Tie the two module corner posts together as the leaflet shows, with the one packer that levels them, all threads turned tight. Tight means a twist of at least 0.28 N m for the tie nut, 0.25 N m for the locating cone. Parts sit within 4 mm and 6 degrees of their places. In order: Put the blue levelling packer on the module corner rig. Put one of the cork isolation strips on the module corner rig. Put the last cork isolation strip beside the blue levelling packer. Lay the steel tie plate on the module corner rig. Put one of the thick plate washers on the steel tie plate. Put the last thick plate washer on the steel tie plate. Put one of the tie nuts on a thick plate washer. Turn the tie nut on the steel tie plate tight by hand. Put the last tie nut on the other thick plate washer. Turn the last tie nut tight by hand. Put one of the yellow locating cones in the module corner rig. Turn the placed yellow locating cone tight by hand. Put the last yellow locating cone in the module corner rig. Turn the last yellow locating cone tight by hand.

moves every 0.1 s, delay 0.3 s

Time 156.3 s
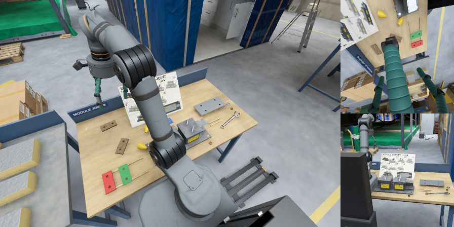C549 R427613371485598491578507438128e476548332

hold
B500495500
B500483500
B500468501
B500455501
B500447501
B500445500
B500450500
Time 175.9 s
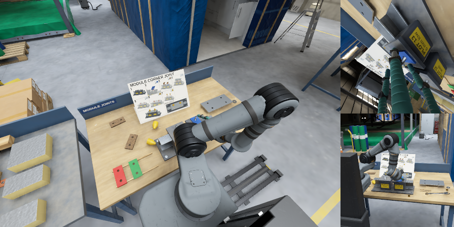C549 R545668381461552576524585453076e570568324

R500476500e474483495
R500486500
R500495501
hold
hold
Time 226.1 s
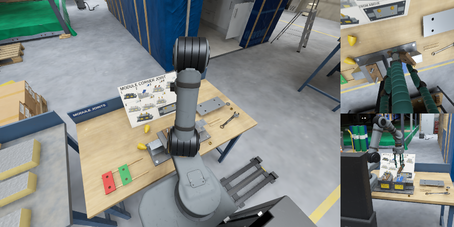C549 R517653394501600503558497581060e512546342

hold
R500500500500500500500
hold
hold
R502499497499507502500
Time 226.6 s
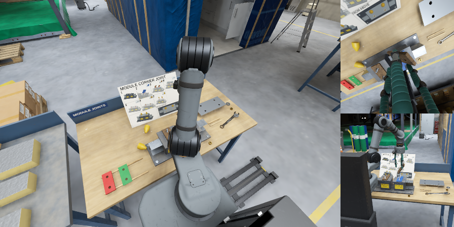C549 R519652391496600500573503569060e515546342

R504498493498515505500
R505498492497518507500
R505498492497518507500
R504499493497517507500
R504499492497517508500
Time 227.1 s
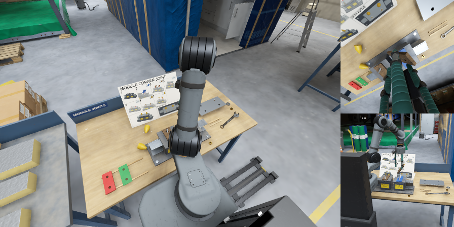C549 R520652389490599499584509554060e518546341

R504499492498517508500
R505500492498516508500
R504500493498516509500
R504500493499516509500
R504501493500516509500
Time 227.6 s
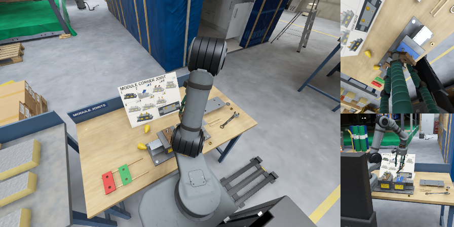C549 R522651385477597500594522527060e522545339

R504502493499516510500
R504502493499516510500
R504502494500516510500
R504502494501515510500
R504503494502515510500
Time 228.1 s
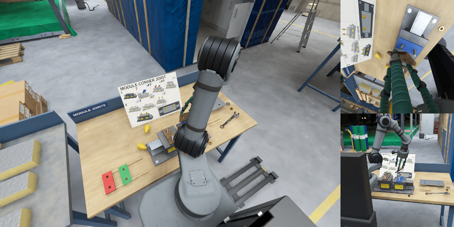C549 R524652382461592508592540497060e530545337

R504504494502515511500
R504504494502515511500
R504504495502515510500e515505497
R503504495503515510500e513508497
R502504495504515510500e516509495
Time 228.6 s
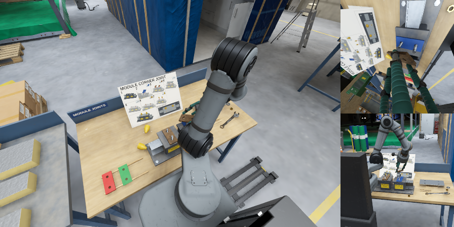C549 R527653379448582525577558473060e539546335

R502505496504514510500e519511494
R504505496504514510500e522513492
R504505497505514509500e522514489
R503504497505513508500e518515487
R502504497505511507500e515515487
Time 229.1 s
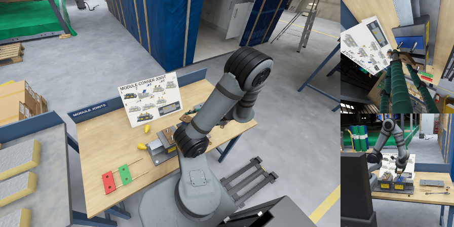C549 R528656376443568547554574460060e549550332

R501505499503508505500e513514491
R501505500502505504500
R501504500
hold
hold
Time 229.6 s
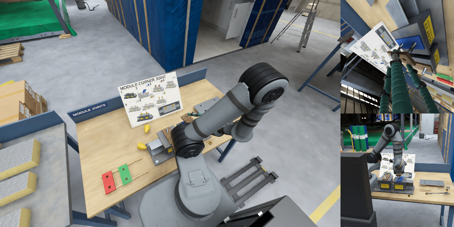C549 R530658375446555564534584457060e560559325

hold
hold
hold
hold
hold
hold
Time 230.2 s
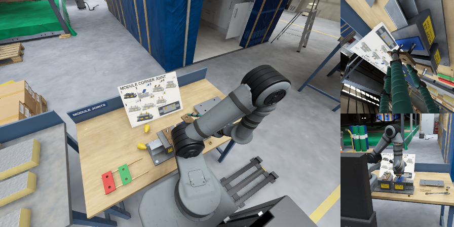C549 R530659375446554564534584457060e561559325

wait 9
R500500500500501500500
R502501500499504502500
R504502499499505503500
R503503499499503502500
R501504500
R500504500500501500500
R500505500
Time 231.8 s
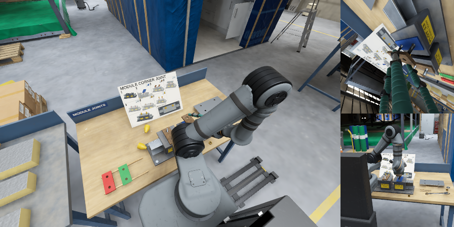C549 R531659375448554567529584455060e563561324

R500505499500500500500
R500505500
R500505500
R500505500
R500505500
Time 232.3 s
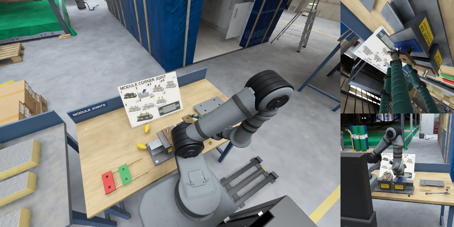C549 R531662375449553567528584454060e565563324

R500505500
R500505500
R500505500
R500505500
R500505500
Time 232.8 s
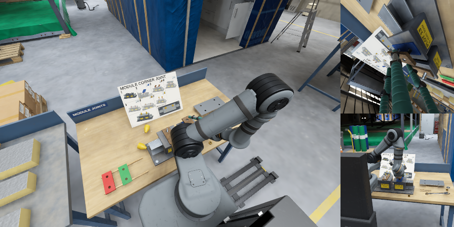C549 R531664375448553567528584454060e566565324

R500505500
R500505500
R500505500
R500505500
R500505500
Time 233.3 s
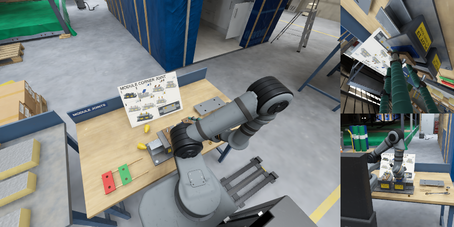C549 R531667375449554567528584454060e568568325

R500505500
R500505500
R500505500
R500504500
hold
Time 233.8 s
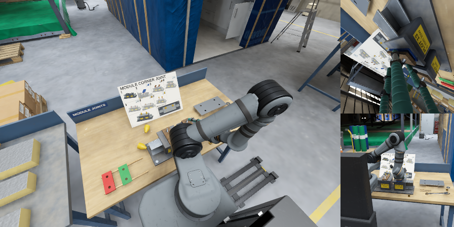C549 R531670375449554567528584454060e570571325

R500500500
hold
hold
hold
hold
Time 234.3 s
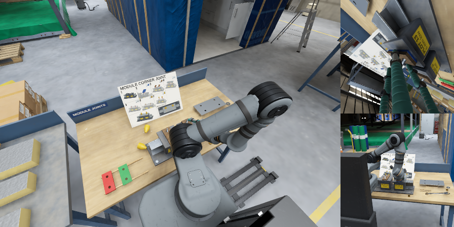C549 R531671375449553567528585455060e570572325

hold
R500500500500500500517
hold
hold
hold
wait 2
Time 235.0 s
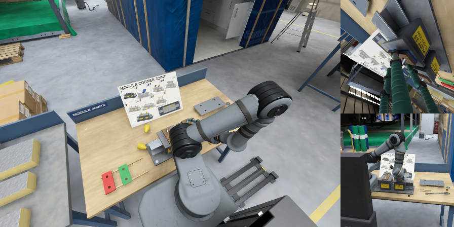C549 R531671375449554567528584454064e570572325

hold
hold
R500489500500500500540e489490498
R500477500500500500540e477479496
R499471500500500500540e470474495
R499471500500500500540e467477494
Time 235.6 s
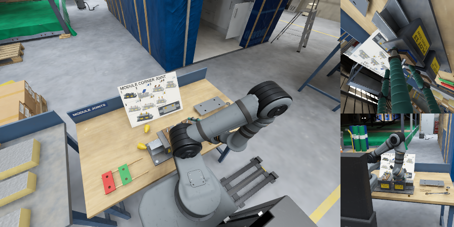C549 R531671375449553567528584454077e570572325

R500474500500500500535e470482494
R500478500e477487495
R500487501
R500496501
hold
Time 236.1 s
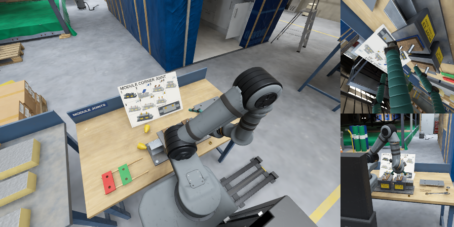C549 R531655375449554567529584454120e552558322

hold
B500499500
B500493500
B500482500
B500469500
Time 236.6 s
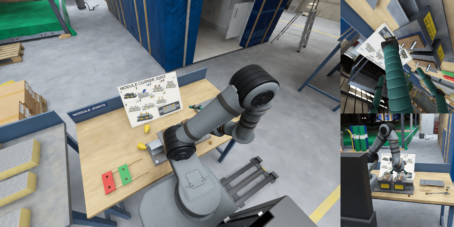C549 R531654375449554567529584454128e551557322

B500457500
B500447500
B500441500
B501438501
B501439501
